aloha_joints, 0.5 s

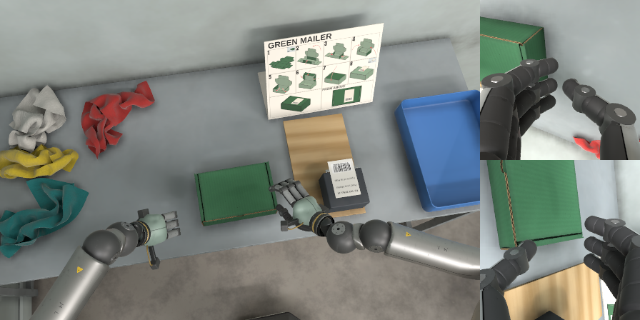R joints 66 51 -86 117 -26 -35 118, 598 -72 143, 65 45 -61, 71 -6 70, 50, tips 0 -34 145, 23 34 147, 0 34 146, -23 34 146. L joints 97 58 -107 102 -54 6 43, 585 247 144, 24 -34 -91, 8 94 -33, 5, tips 0 12 145, 23 -11 146, 0 -10 146, -23 -11 147. Torso joints 750. Base. Camera 351 95 1302, 31 -6 -95, -19 -98 0
[1.694, 1.016, -1.861, 1.788, -0.945, 0.097, 0.756, 0.04, 0.000, 0.012, 0.145, 0.023, -0.011, 0.146, 0.000, -0.010, 0.146, -0.023, -0.011, 0.147, 1.146, 0.896, -1.500, 2.050, -0.448, -0.617, 2.054, 0.40, 0.000, -0.034, 0.145, 0.023, 0.034, 0.147, 0.000, 0.034, 0.146, -0.023, 0.034, 0.146, 0.750, 0.000, 0.000, 0.000]

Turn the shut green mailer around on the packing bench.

[1.697, 1.018, -1.860, 1.791, -0.948, 0.099, 0.758, 0.04, 0.000, 0.012, 0.145, 0.023, -0.011, 0.147, 0.000, -0.011, 0.146, -0.023, -0.011, 0.146, 1.310, 0.684, -1.432, 1.862, -0.987, -0.439, 2.637, 0.74, 0.000, -0.058, 0.145, 0.023, 0.056, 0.147, 0.000, 0.056, 0.147, -0.023, 0.056, 0.147, 0.748, 0.000, 0.000, 0.000]
